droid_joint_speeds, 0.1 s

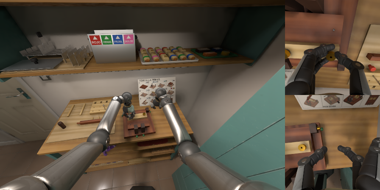R joints 34 -2 -13 75 -9 -91 103, 700 -133 173, 30 -4 -95, 14 -99 8, 27, tips 0 -23 145, 23 101 130, 0 22 147, -23 101 131. L joints 42 -5 -2 50 -55 -94 -22, 652 115 109, 1 1 -100, -15 99 1, 17, tips 0 14 143, 23 -3 142, 0 -20 147, -23 -16 147. Torso joints 936. Base. Head 0 41. Camera 141 -1 811, 75 0 -66, 0 -100 0

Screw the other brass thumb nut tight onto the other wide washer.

[0.00, 0.00, 0.00, 0.00, 0.00, 0.00, 0.00, 0.78, 0.000, 0.000, 0.000, 0.000, 0.000, 0.000, 0.000, 0.000, 0.000, 0.000, 0.000, 0.000, 0.33, 0.18, -0.30, -0.51, -0.75, 0.41, -1.30, 0.99, 0.000, 0.000, 0.000, 0.000, 0.000, 0.000, 0.000, 0.000, 0.000, 0.000, 0.000, 0.000, 0.000, 0.000, 0.000, 0.00, 0.00, 0.00]
